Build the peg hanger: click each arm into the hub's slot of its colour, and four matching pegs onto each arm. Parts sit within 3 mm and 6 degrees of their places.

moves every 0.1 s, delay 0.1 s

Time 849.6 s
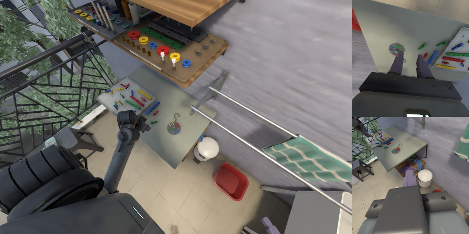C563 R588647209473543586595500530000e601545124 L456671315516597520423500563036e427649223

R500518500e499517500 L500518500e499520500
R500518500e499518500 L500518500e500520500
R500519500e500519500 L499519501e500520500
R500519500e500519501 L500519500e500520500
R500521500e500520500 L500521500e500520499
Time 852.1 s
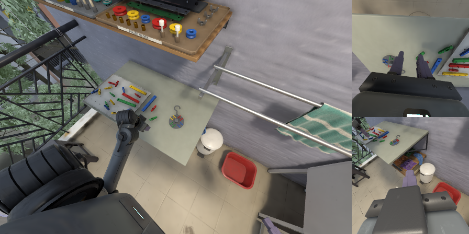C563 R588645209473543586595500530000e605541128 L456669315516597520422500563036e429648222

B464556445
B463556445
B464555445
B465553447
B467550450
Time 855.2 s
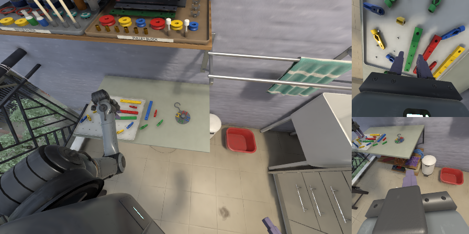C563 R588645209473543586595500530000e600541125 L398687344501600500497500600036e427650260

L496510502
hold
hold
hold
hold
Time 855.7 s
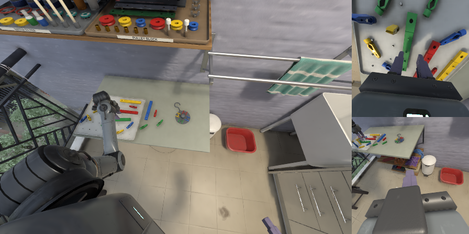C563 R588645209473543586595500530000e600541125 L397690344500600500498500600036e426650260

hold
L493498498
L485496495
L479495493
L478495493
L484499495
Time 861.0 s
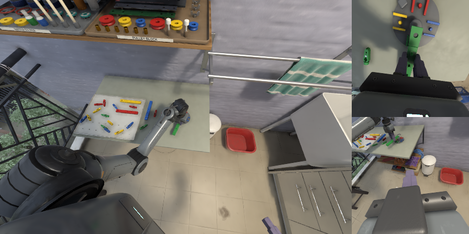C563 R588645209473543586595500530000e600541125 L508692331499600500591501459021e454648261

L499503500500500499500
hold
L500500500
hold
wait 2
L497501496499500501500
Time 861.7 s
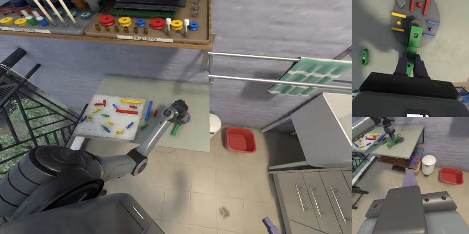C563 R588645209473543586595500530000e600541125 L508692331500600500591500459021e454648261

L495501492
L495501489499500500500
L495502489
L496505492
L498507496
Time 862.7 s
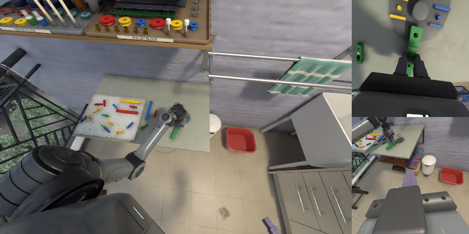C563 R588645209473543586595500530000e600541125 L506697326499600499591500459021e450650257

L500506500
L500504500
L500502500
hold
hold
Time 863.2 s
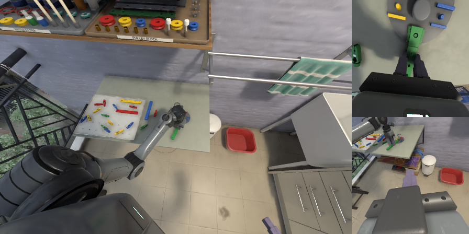C563 R588645209473543586595500530000e600541125 L506699326499600499591500459021e450650257

L499508498
L497514496
L495517494
L495520493
L494521493
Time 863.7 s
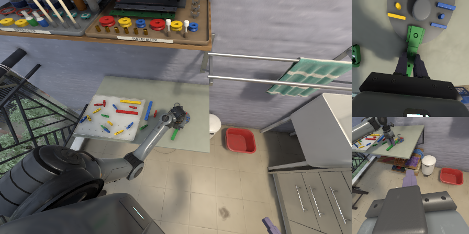C563 R588645210473543586595500530000e600542125 L506700326500600500591500459021e449650256

L495520494
L497512496
L499505498
L499503499
hold
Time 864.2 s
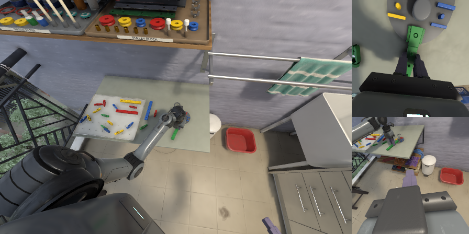C563 R588645209473543586595500530000e600541125 L506700326500600500591500459021e449650256

hold
hold
L501501499499495501500
L504499500499487501500
L509498504499473501500
L513499509499462500500
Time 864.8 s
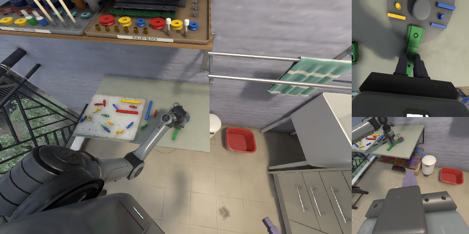C563 R588645209473543586595500530000e600541125 L507700326500600499596500473021e450649258

L513500511500464500500
L511500511500471500500
L507501508500482500500
L503502504500492500500
hold
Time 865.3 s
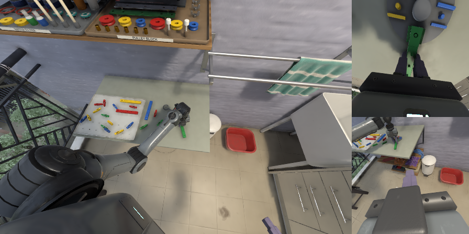C563 R588645209473543586595500530000e600541125 L513700331500600499597500524021e453648263

L499502499499499500500
hold
hold
L499501499499500500515
hold
hold
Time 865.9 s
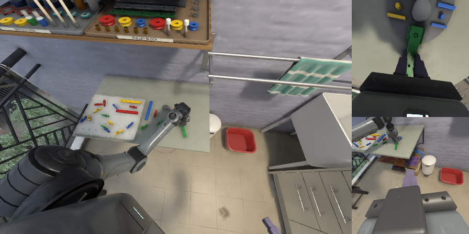C563 R588645209473543586595500530000e600541125 L513700331500600500597500525021e453648263

L500501500
hold
hold
L501495500
L500488500
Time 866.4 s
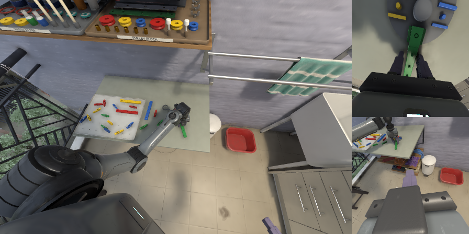C563 R588645209473543586595500530000e600541125 L512699331500600499597500526036e453648263

L493478503500501500500
L479469508500504500500
L462469514500507500500e490502498
L447477518500509500500
L439486521500510500500
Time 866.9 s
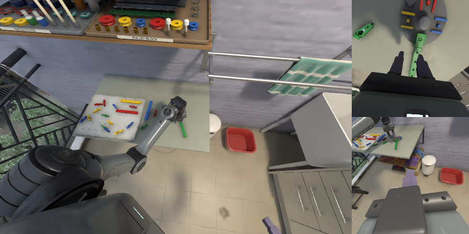C563 R588645209473543586595500530000e600542125 L501686336501600499598499518036e450649262

L437492522500511501500
L437497522500512501500
L437501522501512501500
L440504521501511501500
L446507519500509501500
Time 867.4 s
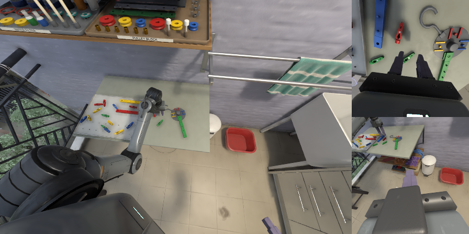C563 R588645209473543586595500530000e600542125 L466684347500600500600500497036e446649263

L456511516500508500500e499498510
L469513512501506500500e501498508
L482512506e499499505
L491510503500501501500e497500502
L497506501e498500501
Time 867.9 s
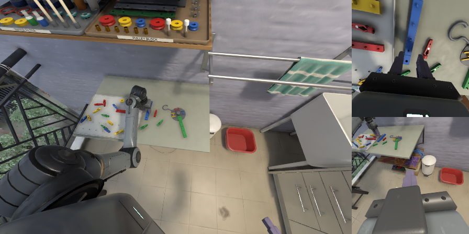C563 R588645209473543586595500530000e600541125 L447690354500600500599500486036e445648267

L500502500
hold
hold
hold
hold
L500507500
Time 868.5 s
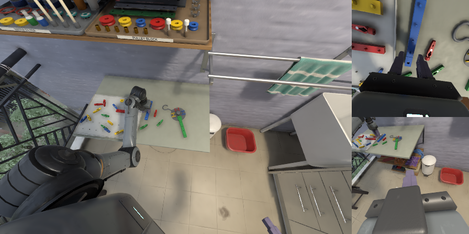C563 R588645209473543586595500530000e600542125 L447691354499600500599501486036e444648267

L500515500
L499519500500500499500
L500517500
L500512500
L500507500
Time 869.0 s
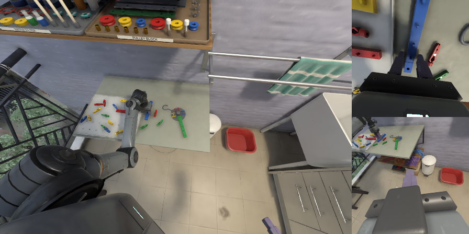C563 R588645209473543586595500530000e600541125 L447699354500600500599500486036e442649266

L500503500
hold
hold
L500500500500501500464
hold
hold
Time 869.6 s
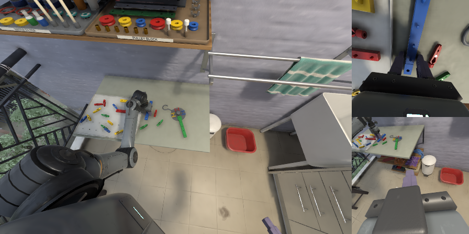C563 R588645209473543586595500530000e600541125 L447700354500600500599500485036e441649266

hold
hold
hold
L500495500
L500487500
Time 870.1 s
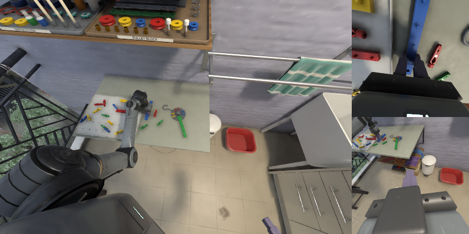C563 R588645209473543586595500530000e600541125 L447699354500600500599500485021e442649266

L512478501501505500500
L531471502500514500500e523495508
L550471503500522500500
L564477504500528500500
L570486503499532501500
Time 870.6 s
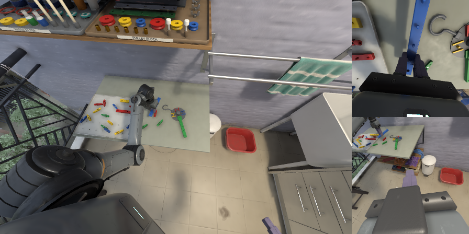C563 R588645209473543586595500530000e600542125 L471685355500600500586500450021e453646270

L571492503499533500500e527485521
L572497504500533499500e528481526
L573501504500533499500e525476533
L568505504500531499500e517472540
L559509504500527499500e507471542
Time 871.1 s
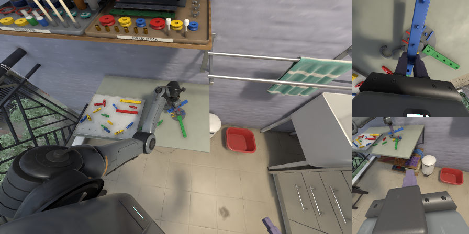C563 R588645209473543586595500530000e600542125 L506685357499600500546501411021e465634287

L543512502500520499500e500474536
L526515501500512499500e497480527
L513515500499506499500e496487517
L504511501e496494509
L500507501e497498504
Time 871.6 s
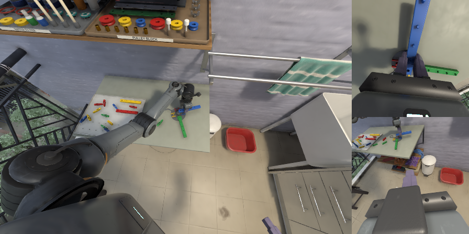C563 R588645209473543586595500530000e600541125 L520692358500600500525500403021e465625300

Le498500501
L500501500501500500500
hold
L500500500500500500500
hold
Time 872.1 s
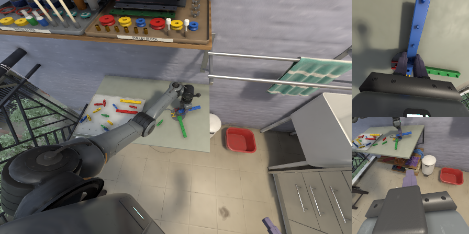C563 R588645209473543586595500530000e600541125 L520692358500600500525500403021e464625300

hold
hold
L504500501
L508500502501501499500e502493506
L510500503e503491508
L509502503500500499500e504491507
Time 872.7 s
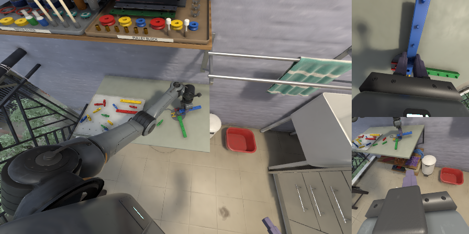C563 R588645209473543586595500530000e600542125 L522692358500600501524501403021e465622302

L507504502e503493505
L503507501e501495504
L501507500e500496503
L500506500e500497503
L500506500e500497503
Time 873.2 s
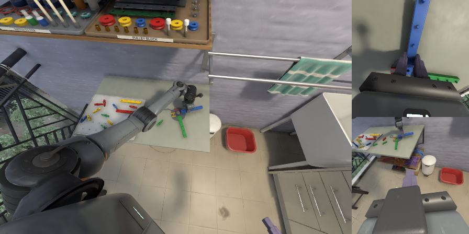C563 R588645209473543586595500530000e600542125 L525696359501600501525500403021e466619305

L500507500e500497503
L500507500e501497502
L500506500e501497502
L500504500
hold
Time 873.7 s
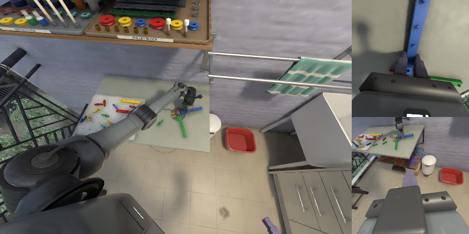C563 R588645209473543586595500530000e600542125 L525699359501600501525500403021e466618306

hold
hold
L498508497
L496515495500499500500
L494517493
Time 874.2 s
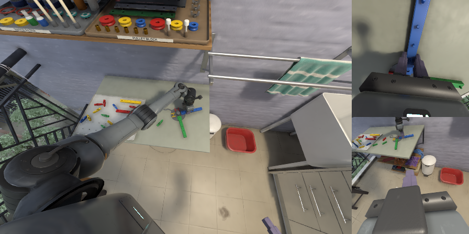C563 R588645210473543586595500530000e600542125 L525700359501600501525501403021e466618305

L493520491
L493521491
L493519492
L496511495e502496503
L499503499e505491506
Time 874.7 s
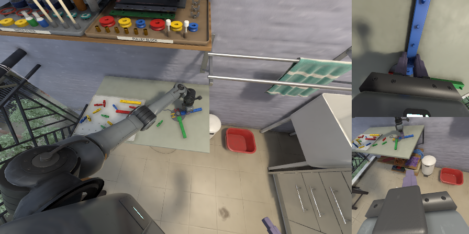C563 R588645210473543586595500530000e600542125 L525700359502600501525501403021e465618306

L499501500
hold
hold
hold
hold
L500501500e505491504
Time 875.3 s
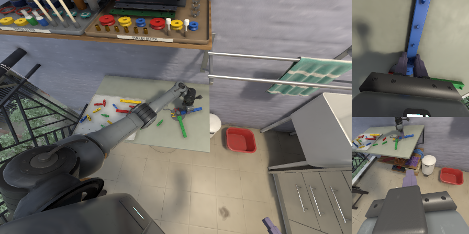C563 R588645209473543586595500530000e600541125 L525700359502600501525501403021e466617307

Le507485508
Le508484508
Le508485507
Le509485506
Le509486504
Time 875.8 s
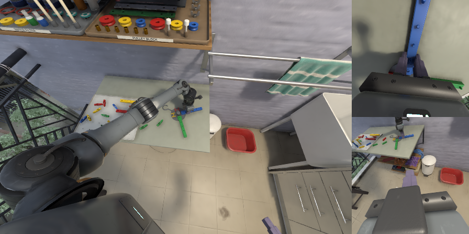C563 R588645209473543586595500530000e600541125 L525700359502600501525501403021e469609311

Le509487503
Le510488502
Le509490501
hold
hold
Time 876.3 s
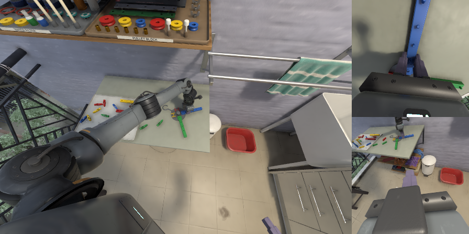C563 R588645209473543586595500530000e600542125 L525700359502600501526500403021e472605312

L499501499500500501515
hold
hold
hold
hold
hold
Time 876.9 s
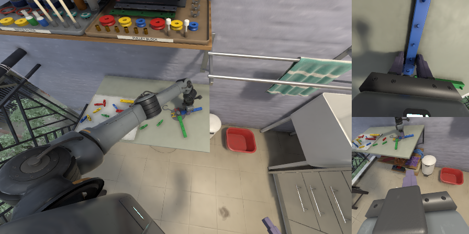C563 R588645209473543586595500530000e600542125 L525700359501600501526501403036e473604312

L500499500
L500494499
L499488500
L492477502500495500500
L483467503499489500500
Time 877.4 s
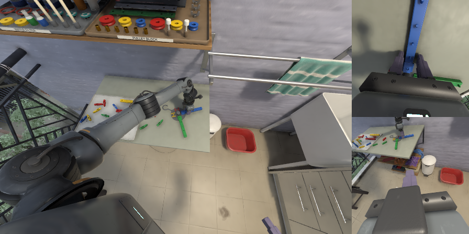C563 R588645209473543586595500530000e600542125 L524696359501600501527501404036e468605314

L472468506499483500500
L466476509500478500500e459491517
L451482510500469500500e447481522
L437484511499460500500e437478520
L429487512498455500500e435477514
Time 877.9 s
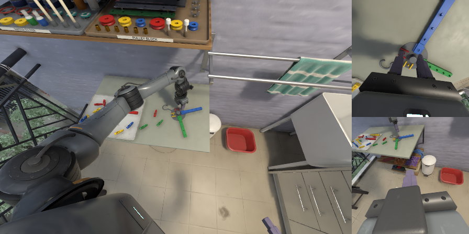C563 R588645209473543586595500530000e600542125 L500681364501600502572501430036e441599324

L428490513498454500500e438474508
L429492514499454500500e443471503
L429495513499454500500e448473498
L429498513499453500500e452482492
L429499513500453500500e457490489
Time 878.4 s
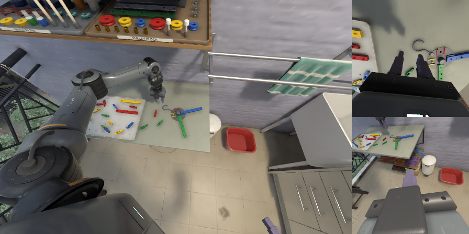C563 R588645209473543586595500530000e600542125 L461677371500600500599500511036e410586324

L429501514500454501500
L429503514500454501500
L430506514500454500500
L430508513500455500500
L436512513500459501500
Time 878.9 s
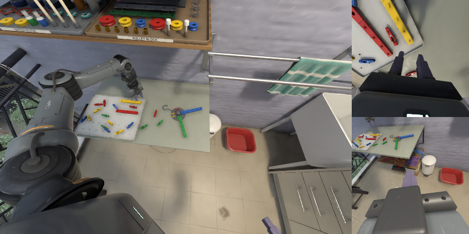C563 R588645209473543586595500530000e600542125 L422680378500600500555500584036e394583317

L444515511500464501500
L459517508501473500500
L474517505501483500500
L487513502500491501500
L495509501
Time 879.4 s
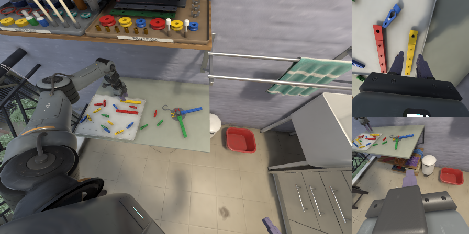C563 R588645209473543586595500530000e600542125 L402688382500600500513500599036e395587317

L499505501
L500502500500500500500
L500500500
hold
hold
L500507500
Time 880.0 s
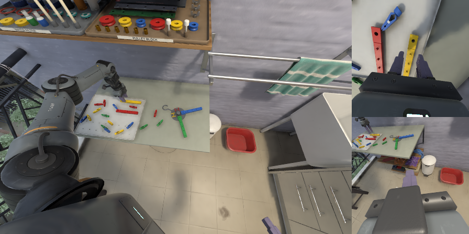C563 R588645209473543586595500530000e600542125 L401690382499600500512501599036e395588317

L500515500
L501520500
L501519501501500499500
L500513501
L499507500
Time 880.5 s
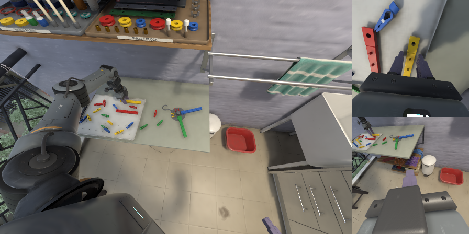C563 R588645209473543586595500530000e600542125 L401698383500600500512500599036e400593318

L500503500
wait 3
L500500500500500500464
L500500500
hold
hold
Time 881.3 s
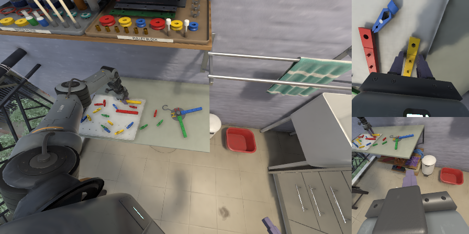C563 R588645209473543586595500530000e600542125 L401699383500600500512500599030e401594318

hold
hold
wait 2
L500496500
L500488500
L506480498500506500500
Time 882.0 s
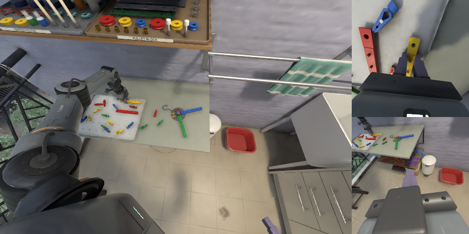C563 R588645209473543586595500530000e600542125 L401697383500600500512500599021e399592318

L516475494500515500500
L530475489500527500500
L543479483499538500500
L550485481499545500500
L552490480499547500500
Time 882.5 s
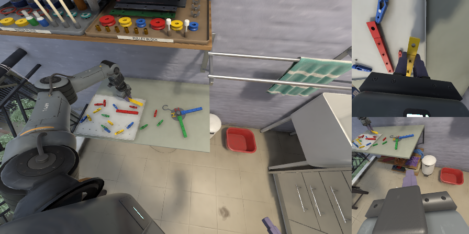C563 R588645209473543586595500530000e600542125 L417686377500600500557500582021e392584316

L552493480500547500500e507495506
L552495480500547499500e511497508
L552497480499547499500e516504508
L552499480499547500500e520505509
L552502480500547500500e525506511
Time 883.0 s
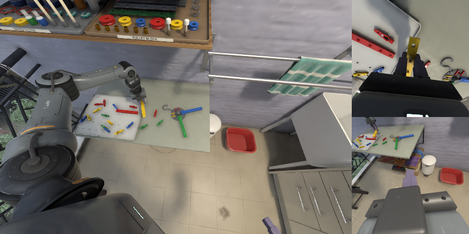C563 R588645209473543586595500530000e600541125 L448682365500600500600500497021e399584320

L552502480500547500500
L551504480500547500500
L552507481500547500500
L549510481499544500500
L545513483499540499500
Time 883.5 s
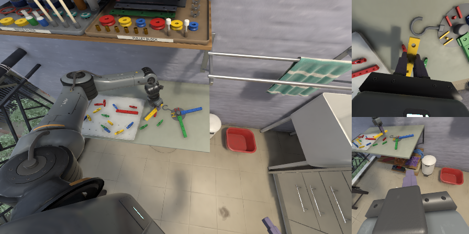C563 R588645209473543586595500530000e600542125 L476686354500600500561500421021e416589325

L535516487500533499500
L525518491500524500500
L514516494500514500500
L506511497
L500506500
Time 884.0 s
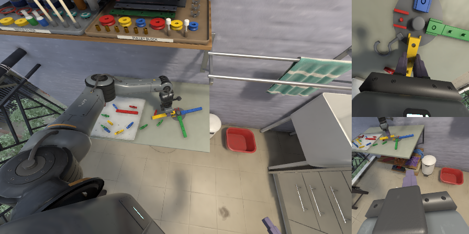C563 R588645209473543586595500530000e600542125 L489693349500600499526500403021e427593326

L499502501500500500500
hold
hold
L500500500
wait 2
L500503500
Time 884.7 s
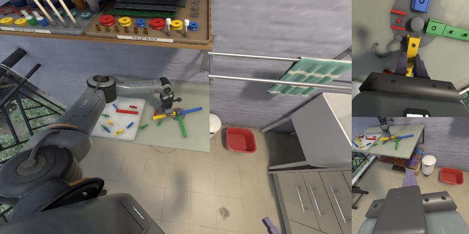C563 R588645209473543586595500530000e600542125 L488694349500600500526500403021e427593325

L500506500
L500507500
L501507500
L500507500
L500507499
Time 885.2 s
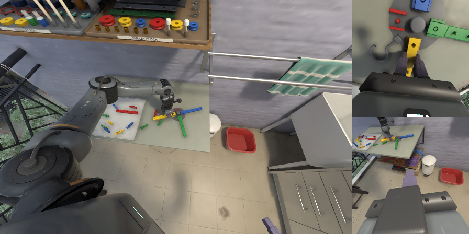C563 R588645209473543586595500530000e600542125 L488698349500600499526499403021e428595325

hold
L500502500
hold
hold
hold
L498507498
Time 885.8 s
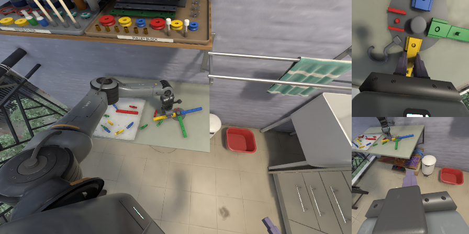C563 R588645209473543586595500530000e600542125 L489699349500600500526500403021e429596325

L497514495
L495518493
L495521491
L495522491
L495520492
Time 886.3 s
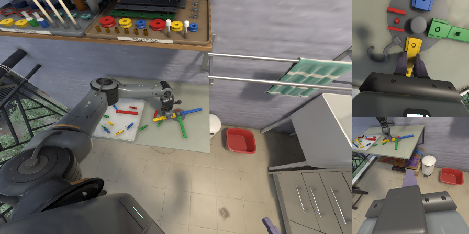C563 R588645210473543586595500530000e601542125 L489700349501600500526500403021e428596324

L497512495
L498504498
L499502499
hold
hold
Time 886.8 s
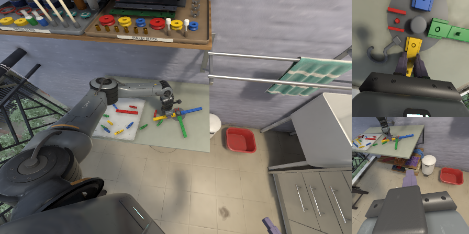C563 R588645209473543586595500530000e600541125 L489700349501600500526500403021e428596325

hold
L500500500500500500500
hold
hold
hold
L500500500500500500515
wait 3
